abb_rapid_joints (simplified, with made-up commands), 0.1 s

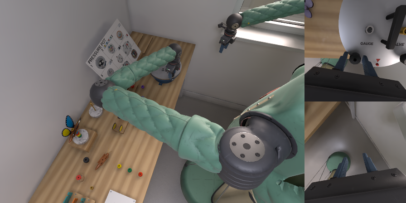R joints 91 76 -115 121 -103 69 40, 587 -445 177, 0 1 -100, 13 -99 -1, 45. L joints 77 22 -102 102 74 -76 104, 676 -67 117, 0 0 -100, 36 -93 0, 44. Torso joints 833. Base. Camera 126 475 1073, 42 -28 -86, -61 -79 -4
T_ROB_R: MoveAbsJ [91.2,76.1,-114.7,121.1,-102.6,69.5,39.9], v10, fine, tool0;
T_ROB_R: g_MoveTo 45.3;
T_ROB_L: MoveAbsJ [77.0,21.9,-101.9,101.6,73.9,-76.3,104.1], v10, fine, tool0;
T_ROB_L: g_MoveTo 44.2;
Set_torso [832.9];
Set_base [0.0,0.0,0.0];

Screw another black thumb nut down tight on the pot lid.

T_ROB_L: MoveAbsJ [75.0,22.5,-99.5,101.7,72.6,-77.8,131.4], v100, fine, tool0;
